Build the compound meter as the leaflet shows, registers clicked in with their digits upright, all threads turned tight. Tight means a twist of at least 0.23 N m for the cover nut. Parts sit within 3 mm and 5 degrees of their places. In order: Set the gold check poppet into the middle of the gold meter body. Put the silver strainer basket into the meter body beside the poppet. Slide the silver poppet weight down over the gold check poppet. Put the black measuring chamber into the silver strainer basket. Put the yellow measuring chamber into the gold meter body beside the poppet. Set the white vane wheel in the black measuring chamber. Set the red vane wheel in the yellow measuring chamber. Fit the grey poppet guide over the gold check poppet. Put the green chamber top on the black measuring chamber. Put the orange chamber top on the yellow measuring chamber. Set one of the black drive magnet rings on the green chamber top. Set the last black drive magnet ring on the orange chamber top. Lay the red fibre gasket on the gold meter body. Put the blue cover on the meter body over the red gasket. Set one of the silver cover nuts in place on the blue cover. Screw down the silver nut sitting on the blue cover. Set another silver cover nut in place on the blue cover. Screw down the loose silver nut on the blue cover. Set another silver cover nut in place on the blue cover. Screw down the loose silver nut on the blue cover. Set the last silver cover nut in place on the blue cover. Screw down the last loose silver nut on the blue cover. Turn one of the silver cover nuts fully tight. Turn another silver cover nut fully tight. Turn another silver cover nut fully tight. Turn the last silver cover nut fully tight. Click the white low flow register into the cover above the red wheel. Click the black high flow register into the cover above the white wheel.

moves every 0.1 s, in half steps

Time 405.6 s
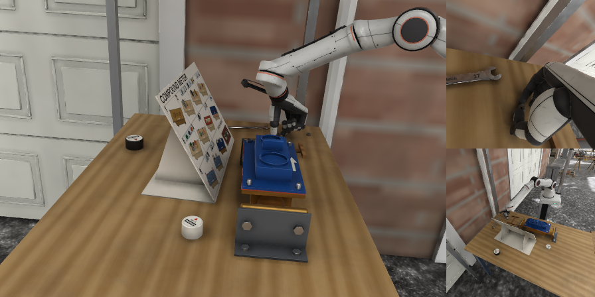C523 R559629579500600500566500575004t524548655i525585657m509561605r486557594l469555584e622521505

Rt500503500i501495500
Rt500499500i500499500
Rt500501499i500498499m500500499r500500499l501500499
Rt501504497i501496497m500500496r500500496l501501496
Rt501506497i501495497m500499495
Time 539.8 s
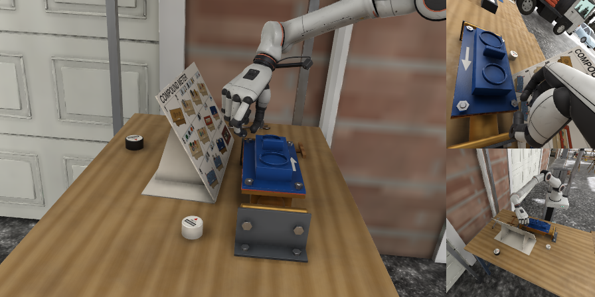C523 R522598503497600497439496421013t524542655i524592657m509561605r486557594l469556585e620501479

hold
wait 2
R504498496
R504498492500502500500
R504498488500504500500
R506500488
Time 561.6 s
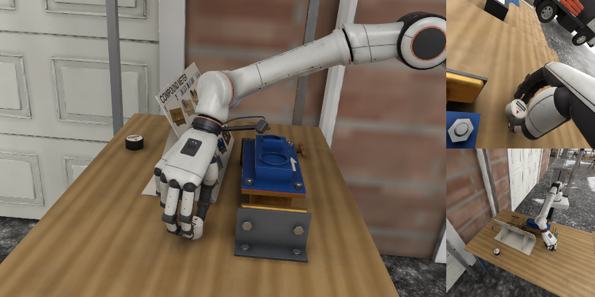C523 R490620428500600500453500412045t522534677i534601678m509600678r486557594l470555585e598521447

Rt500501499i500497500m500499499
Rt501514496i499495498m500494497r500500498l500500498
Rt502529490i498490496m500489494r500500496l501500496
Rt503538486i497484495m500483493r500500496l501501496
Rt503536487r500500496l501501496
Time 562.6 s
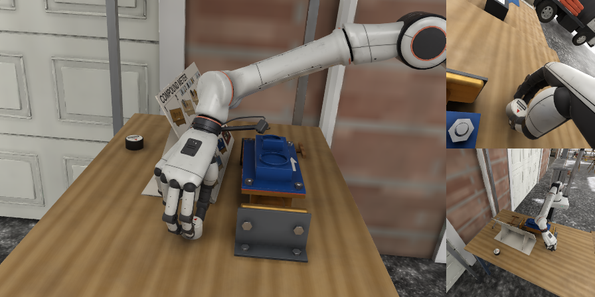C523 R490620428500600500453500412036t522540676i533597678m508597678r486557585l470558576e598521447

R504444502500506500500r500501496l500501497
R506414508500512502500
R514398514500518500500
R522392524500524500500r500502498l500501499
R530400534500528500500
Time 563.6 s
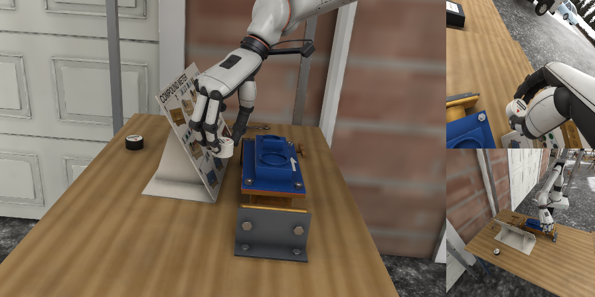C523 R507578448499600500419499442036t522540676i533597678m508597678r486561579l469560572e627480449

R569472581502536498500
R571482585502534498500
R571488585502532498500
R571496585502530498500
R567502581502526498500
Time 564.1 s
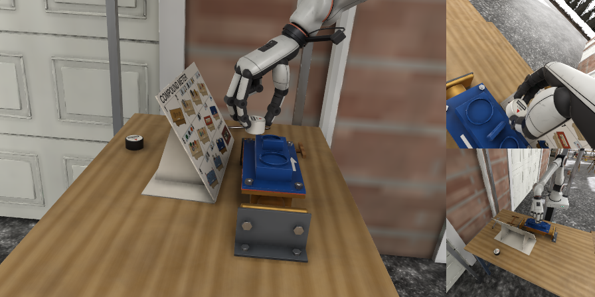C523 R526573470499600500404498471036t522540676i533597678m508597678r485561579l469560572e645469451

R561514571502522498500
R549524557502516498500
R530532538502510498500
R514532518502506498500
R504520504
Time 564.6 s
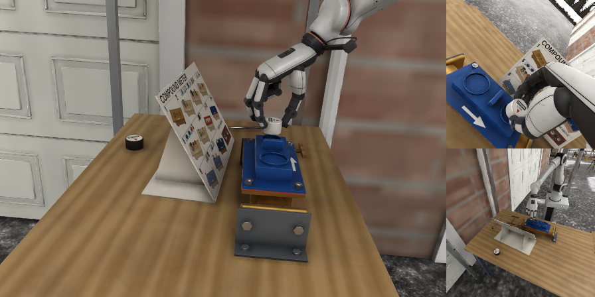C523 R536580484499600500401499485036t522540676i533597678m508597678r485561579l469560572e650467453

R502508500
hold
R502498500500500500500
hold
R504500498t502534488
R506504496500498500500
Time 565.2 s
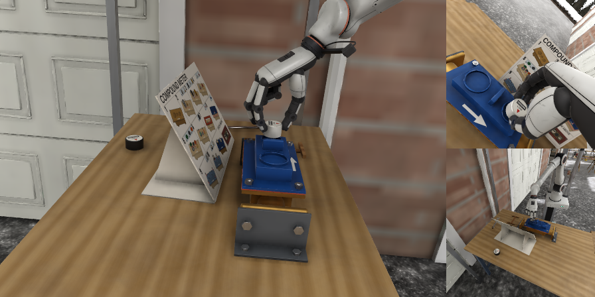C523 R537581484500600500401500485036t521540676i533597678m508597678r485561579l469560572e650467453

R504506498
R502508500
R502506500
R502506498
R502506498
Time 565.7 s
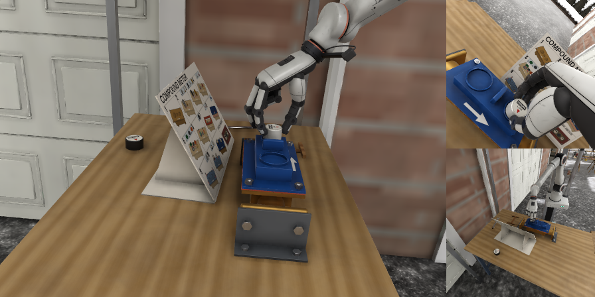C523 R537584483500600500401500485036t521540676i533597678m508597678r485561579l469560572e649467453

R502508500
R502508500
R504508500
hold
hold
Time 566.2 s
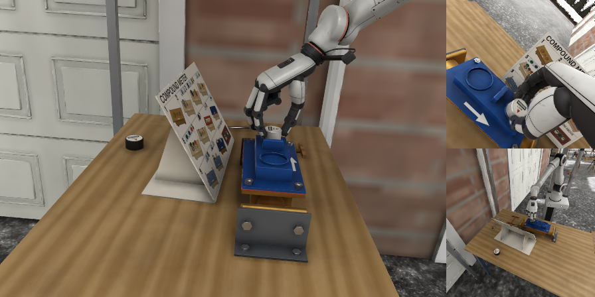C523 R537585484499600500401499485036t521540676i533597678m508597678r485561579l469560572e648468454

R502498500
hold
hold
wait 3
R504502500
R504504500
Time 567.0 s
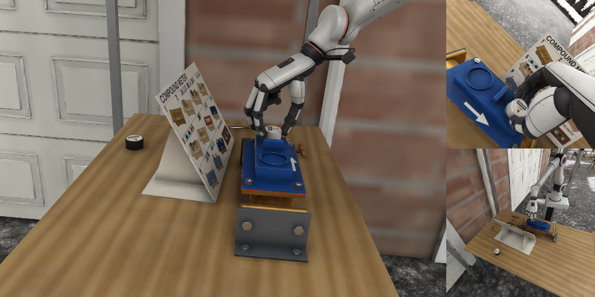C523 R537585484499600500401499485036t521540676i533597678m508597678r485561579l469560572e649468454

R502508500
R502510500
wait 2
R504514500
R504520500
R504524500
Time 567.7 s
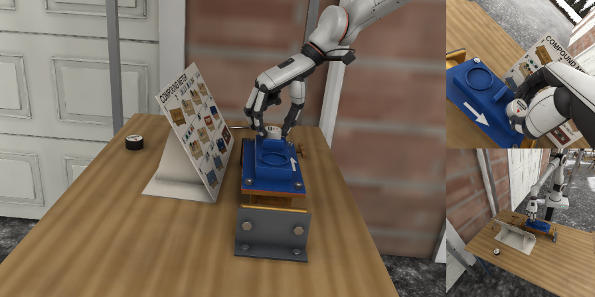C523 R537585484499600500401499485036t521540676i533597677m508597677r485561579l469560572e648468454

R504528498t504536488m500482494
R504530498
R504534500
R504534500
hold
R504536500
hold
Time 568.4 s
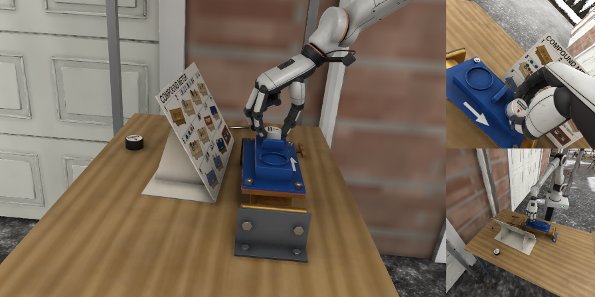C523 R536585484498600500401498485036t521540676i533596677m508597677r485561579l469560572e648468454

hold
R504526500
R504518500
R504508500500500496500
R504502500
R504496500
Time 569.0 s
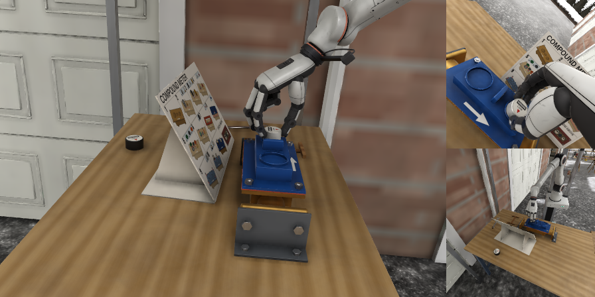C523 R537585484500600500401500484036t521540676i533597677m508597677r485561579l469560572e648468454

R504492500
R504492500
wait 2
R504496500t501518495i499491498m500490497
R502498500t500499500i500499500m500499500
Ri500501500m500501500
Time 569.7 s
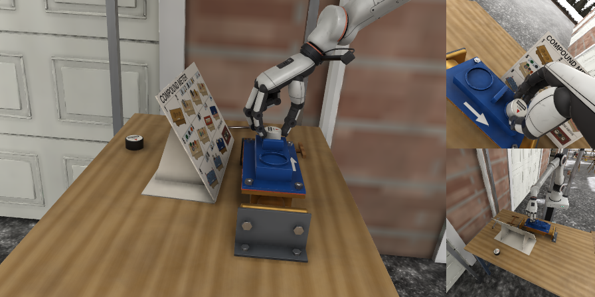C523 R536585484500600500401500485039t522538677i534598678m508598678r485561579l469560572e648468454

Rt500499500i500502500m500502500
Rt500499500i500502500m500502500
R504496500t500498500i500502500m500502500
R504478500t500492500i500505500m500505500r500498505l501497503
R502458500t500493500i500505500m501505500l500498504
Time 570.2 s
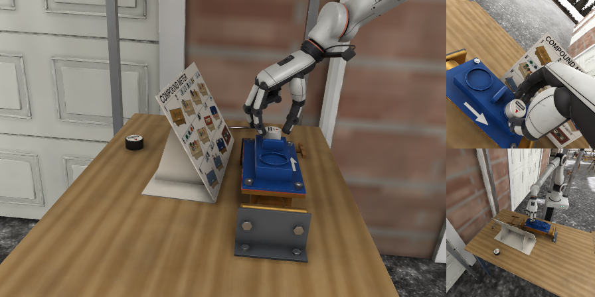C523 R537582484500600500401500485049t521533677i534603678m508603678r486560582l469558574e649467453

R500444504t500495500i500503500r500497510l501497508
R500446510t500499500i500499500m501499500l500500505
R498464518i500497500m500497500r500500505l501500503
R498482522i500498500r500500503l501500502
R500496516r500500503l501500502
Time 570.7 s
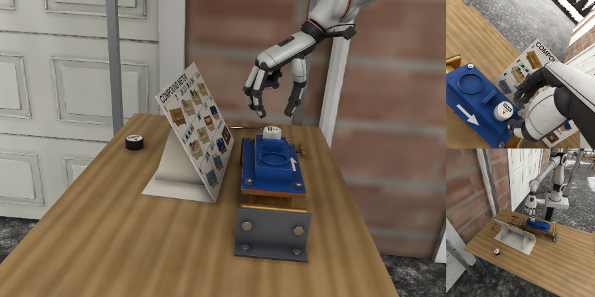C523 R536572487500600500401500484051t521530677i534602678m509603678r486558590l469557580e652466453

Rl500500502
Rr500499502l500500502
hold
R502498500
Rl501499501
R502486500500496500500t500495500i500506500m500506500
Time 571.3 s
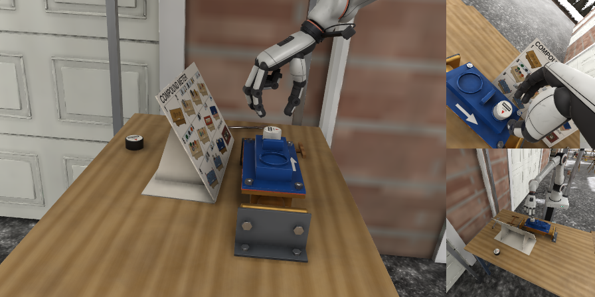C523 R536572488500600500401500484051t521530677i534602678m509602678r486557593l470556584e651466453

R500464498500492500500t500491500i500510500m500510500l501499501
R498438498500484500500t500491500
R496420498500476500500
R490412496500470500500
R482412492498468498500
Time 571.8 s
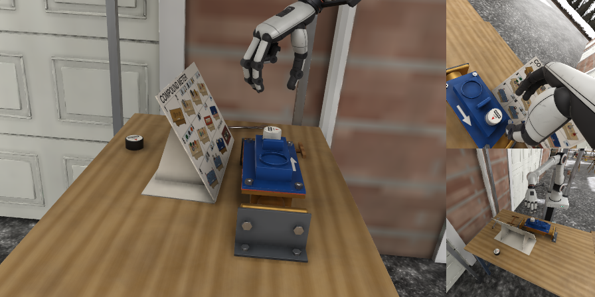C523 R534553487500600501407500464070t521521677i534612678m509612678r486557594l470555584e652466454

R472428488498472498500
R460454483498476500500
R460484483500482500500
R472508488500490500500
R486516492498496500500
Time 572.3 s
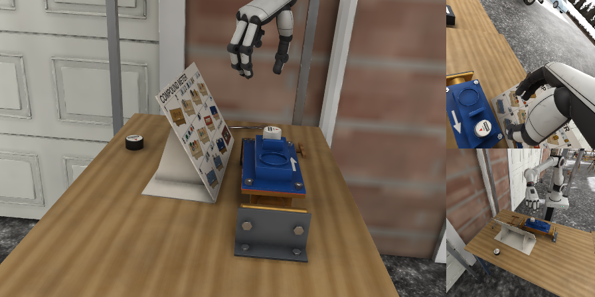C523 R525547484500600501414501449070t521521677i534612678m509612678r486557594l470555584e643471457

R498508496498498500500
hold
hold
hold
B501498500
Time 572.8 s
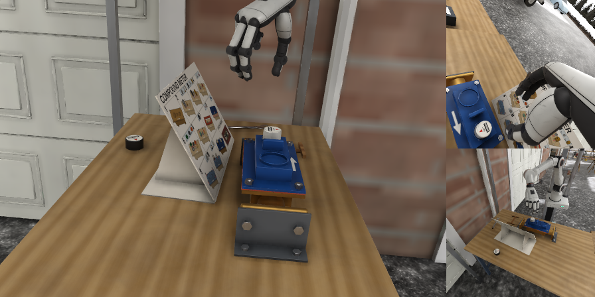C523 R525547484500600500414500448070t521521677i534612678m509612678r486557594l470555584e642472458

B506493500
B512485500
B519477500
B525470500
B529464500
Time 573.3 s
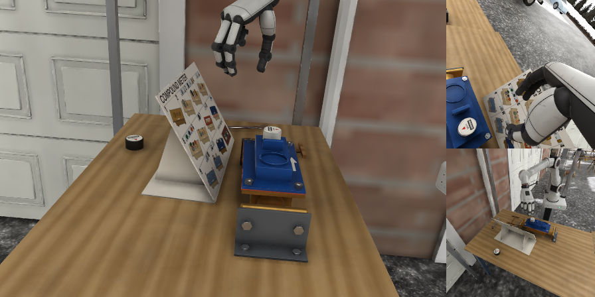C523 R514547493500600500414500448070t521521677i534612678m509612678r486557594l470555584e633472466

B533459500
B537455500
B540451500
B542448500
B543447500
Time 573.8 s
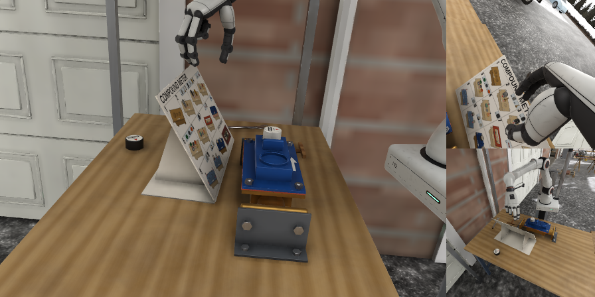C523 R489548517500600500414500448070t521521677i534612678m509612678r486557594l470555584e609472488

B542449500
B541450500
B538452500
B535455500
B532461499
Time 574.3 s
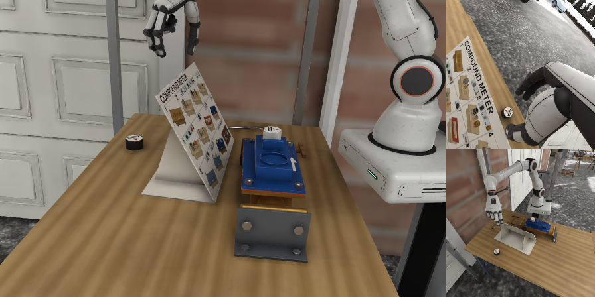C523 R467548538500600500414500448070t521521677i534612678m509612678r486557594l470555584e584472512

B527467499
B522474500
B516480501
B510488500
hold
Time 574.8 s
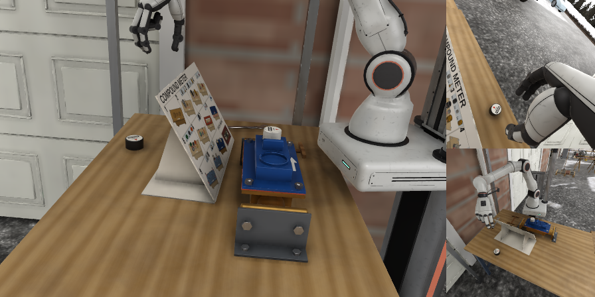C523 R454548550501600500414500448070t521521677i534612678m509612678r486557594l470555584e571472524

hold
hold
hold
hold
hold
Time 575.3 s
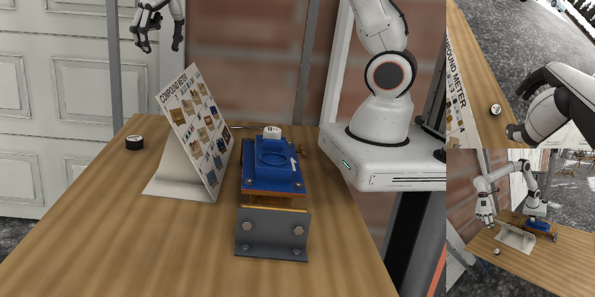C523 R454548550500600500414500448070t521521677i534612678m509612678r486557594l470555584e571472524

hold
R484486490500496500500
R464480481500490502500
R444506473500484500500
R436540469500478500500
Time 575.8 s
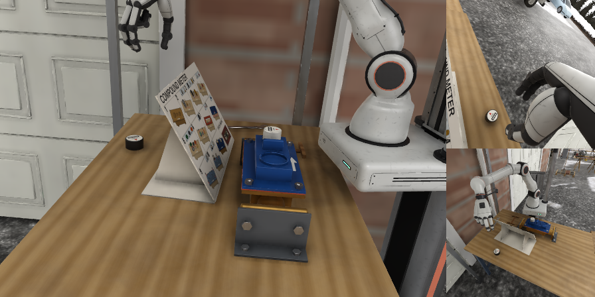C523 R445548546501600500420500441070t521521677i534612678m509612678r486557594l470555584e564477525

R442574473500472500500
R458592479500468502500
R474604486498468502500
R484604490498466502500
R488604492500466502500
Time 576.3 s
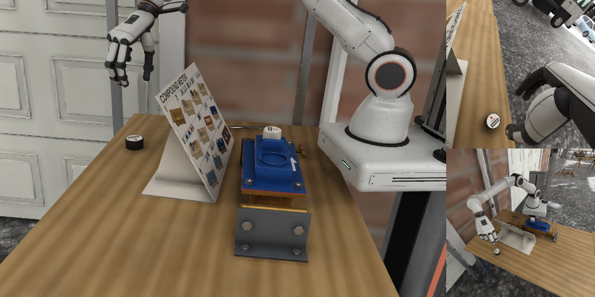C523 R435574541500600500442500419070t521521677i534612678m509612678r486557594l470555584e546495531

R490606494500466502500
R494606496498468500500
R498604498500472500500
R500592498500478500500
R500578498500484500500
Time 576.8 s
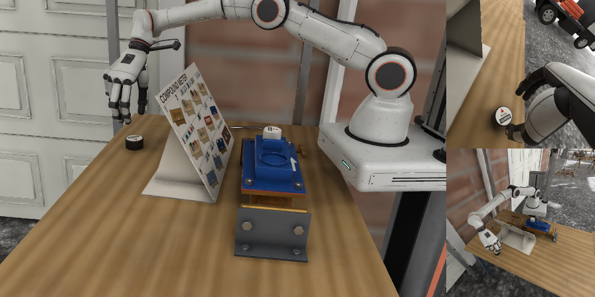C523 R433599540500600500464500407070t521521677i534612678m509612678r486557594l470555584e535516534

R502560500500490500500
R502540498500494502500
R502518498500496502500
hold
R502498500
hold
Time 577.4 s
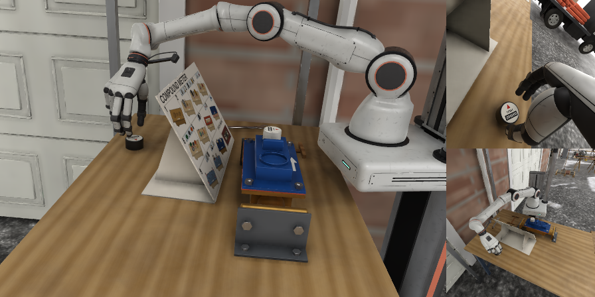C523 R433610540500600500470500405070t521521677i534612678m509612678r486557594l470555584e532524535

R502500500
R504516498
R506534498
R506542498
R506538498
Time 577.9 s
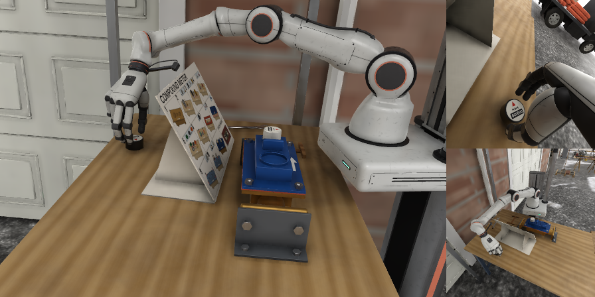C523 R434616540500600500469500405070t521521677i534612678m509612678r486557594l470555584e532526535

R506526500
R504510500
R502500500
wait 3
Rt500507500i500494500m500494500
Rt500513500i500489500m500489500
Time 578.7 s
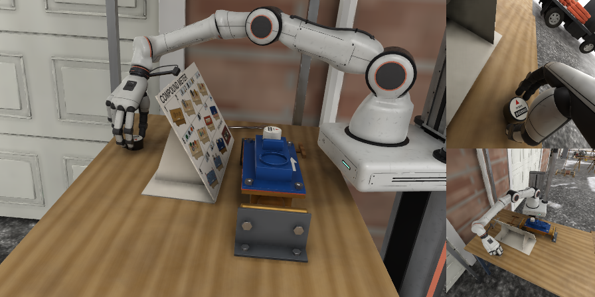C523 R434620540500600500469500405068t521522677i534611678m509611678r486557594l470555584e532527536

Rt500513500i500488500m500488500
Rt500511500i500488500m500488500
Rt500504499i499499500m500497499
Rt502520495i499494498m500492496r500501497l500501497
Rt503534490i498488496m499487494r500500496l501500496
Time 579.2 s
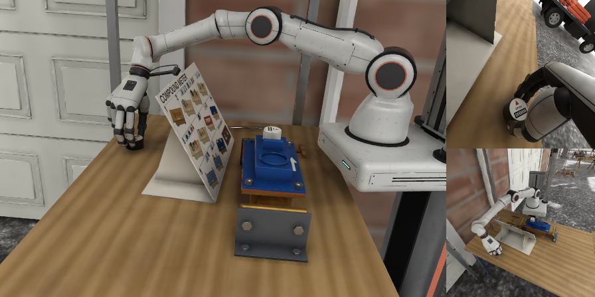C523 R434620540500600500469500405052t521529677i534602678m509602679r486557594l470555584e532527536

Rt503536490i498484496m499484494r500500496l501501496
Rt503536490i498481496m499480494r500500496l501501496
Rr500500496
Rr500501496l500501497
Rr500501496l500501497
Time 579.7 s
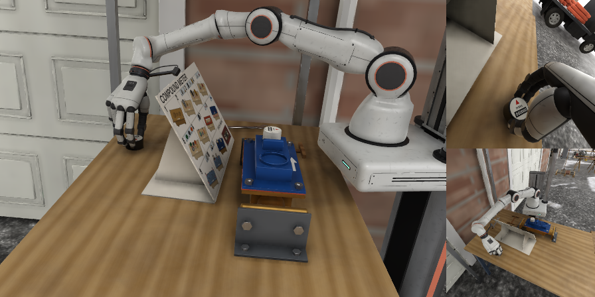C523 R434620540500600500469500405049t521532676i534602678m508602678r486557586l470557578e532527536

R502484498
R502460498500498500500t503536489r500501496l500501497
R502430498500496500500
R506408496500494500500r500501497l500501497
R508394494500492500500r499502498l500501498
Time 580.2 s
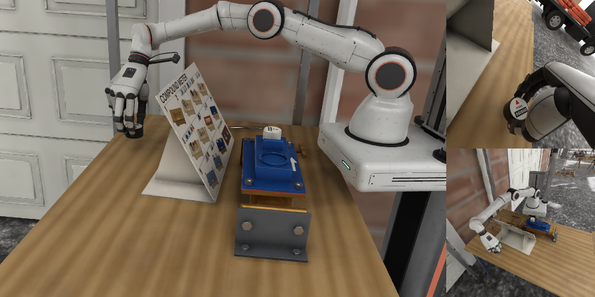C523 R434607540499600500472500404049t521532676i534602678m508602678r486558581l469559574e533522535

R512394490500490498500
R516394486500490498500
R522394482500490498500r500502499
R528396478500488498500
R532400474500486498500
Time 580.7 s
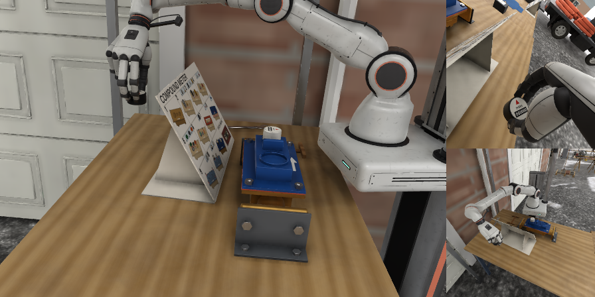C523 R439578536499600500482500402049t521532676i534602678m508602678r486561580l469559572e537510532

R538404469500486498500
R543406463500486498500
R549410457498484498500
R555416451498484498500
R561426447500484496500
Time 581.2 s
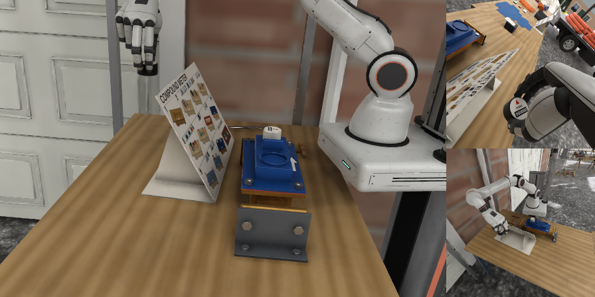C523 R450554527498600500496500400049t521532676i534602678m508602678r486561580l469559572e545494526

R567432443500484496500
R571440441500484496500
R575448439500484498500
R577456435498482498500
R579464433498482496500
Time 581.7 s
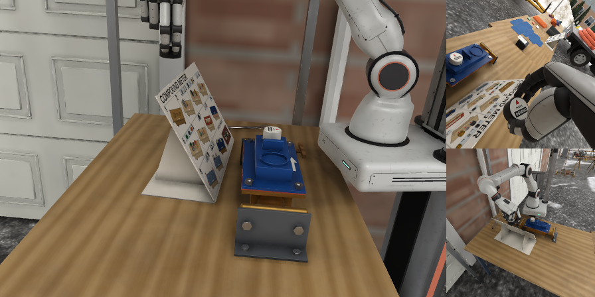C523 R469539510498600500511501401049t521532676i534602678m508602678r486561580l469559572e561476516

R579472433500484496500
R581478431500482496500
R583482429498482496500
R583488431498482496500
R585492431498484498500
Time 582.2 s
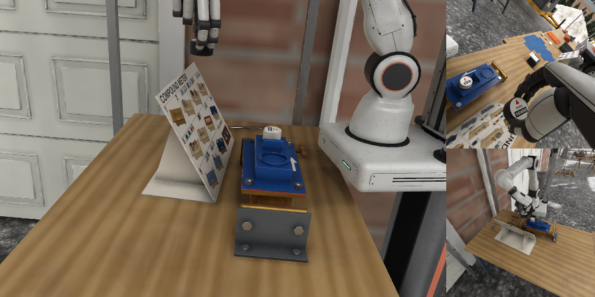C523 R490534492499600500527501404049t521532676i534602678m508602678r486561580l469559572e579465507

R585496431498484498500
R583504431500484496500
R581512431500484496500
R579522433498484498500
R581532435498484498500
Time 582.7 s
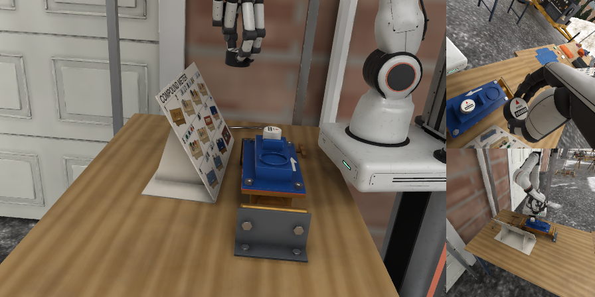C523 R510535475499600501540502408049t521532676i534602678m508602678r486561580l469559572e597460503

R575544439498486498500
R567556445498486498500
R559572451498486498500
R549582461496488498500
R540592469496490498500
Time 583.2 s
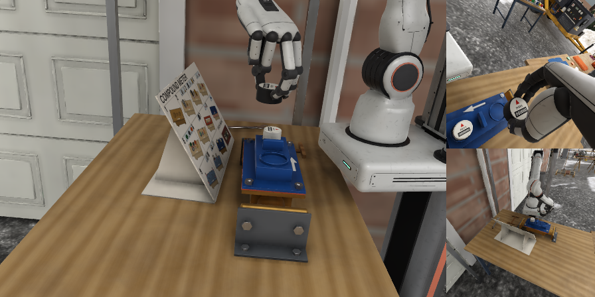C523 R529553458499600501553501415049t521532676i534602678m508602678r486561580l469559572e605460502

R530596478498490498500
R520594486498490500500
R512582492498492500500
R508566498498494500500
R504550500t502535490i497481495m501482494
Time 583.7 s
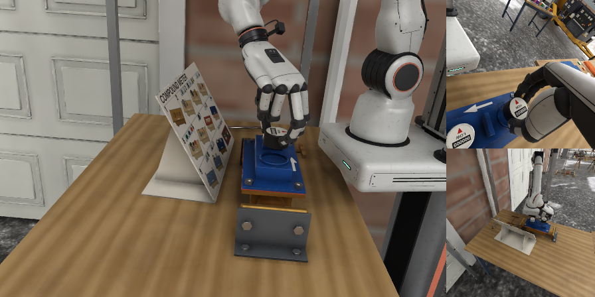C523 R534577454500600501559501420048t521533676i535602678m508602678r486561580l469559572e596461499

R502528502
R502512502
hold
hold
hold
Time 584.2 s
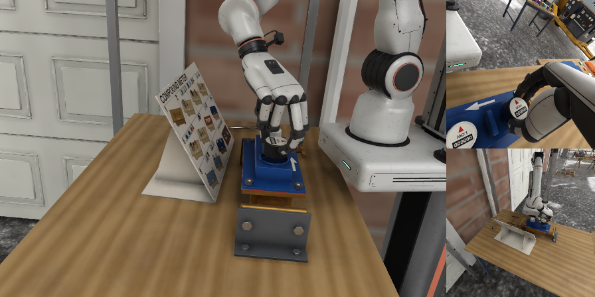C523 R534581454500600500560500420048t521532676i535601678m509602678r486561580l469559572e595461499

hold
hold
R500498502
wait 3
R500500500500502500500t504536489i496481495
R498504498500508500500
R498506496498510500500
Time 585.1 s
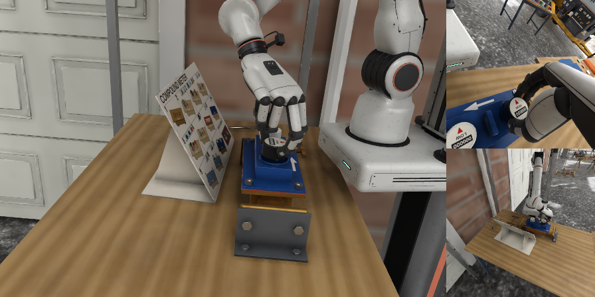C523 R533581454500600501557500418048t521532676i535602678m509602678r486561580l469559572e594461499

R500506498498508500500
R500506500
R500508502
R502508502
R502508502
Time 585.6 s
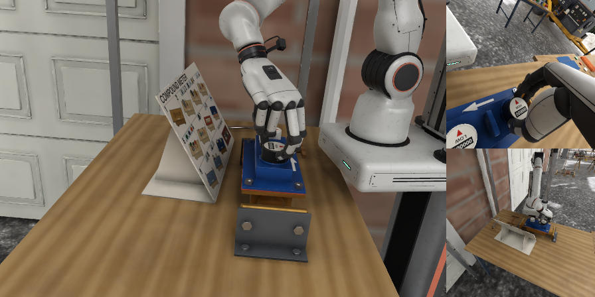C523 R533584453500600500554500416048t521532676i535602678m509602678r486561580l469559572e594461499

R500506502
R500506502
R500510502
R500498502
hold
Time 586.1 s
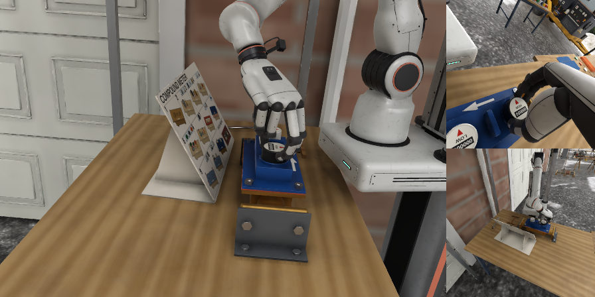C523 R533584453500600500555500416048t521532676i535601678m509602678r486561580l469559572e593461498

hold
hold
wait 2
R500502500
R500504500502498500500
R500508502
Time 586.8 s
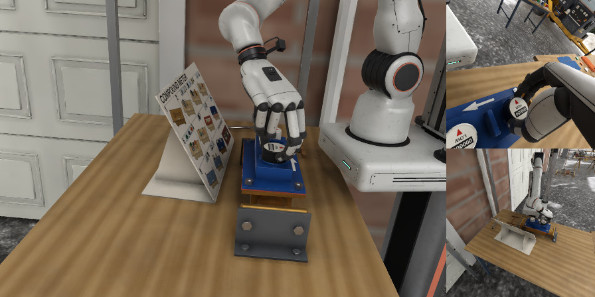C523 R533585453500600500555500417048t522532676i535601678m509601677r486561580l469559572e593461498

R502510502
R502510502500500502500
hold
hold
R500514502
R500520502
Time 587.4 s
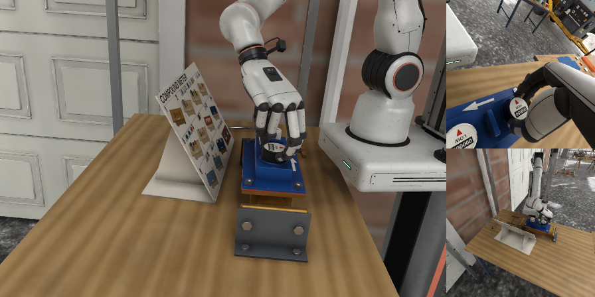C523 R533585453500600500555500416048t522532676i534601677m509601677r486561580l469559572e593461498

R500524502i497482496
R500526502
R500528502
R500530502
R500532502
R500534502
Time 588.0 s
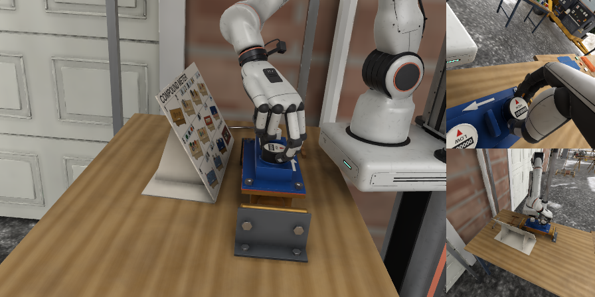C523 R533585453499600500555500416048t522532676i535601677m509601676r486561580l469559572e592461498

hold
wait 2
R500522504
R500514504
R500508504
R500500502
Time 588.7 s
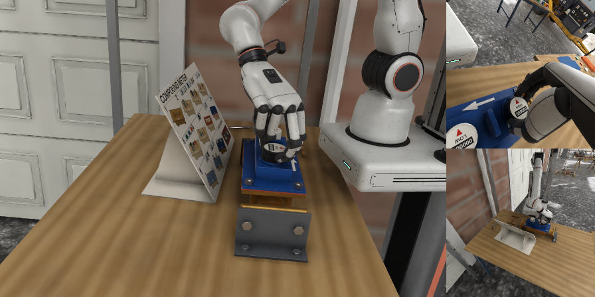C523 R533586453500600500555500416048t522532676i534601678m509601677r486561580l469559572e593462498

R500496502
R500492502
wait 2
R500496502t501528493i498486497m499487496
R500498500t500509498i499495499m500495499
Rt500499500i500501500m500501500
Rt500499500
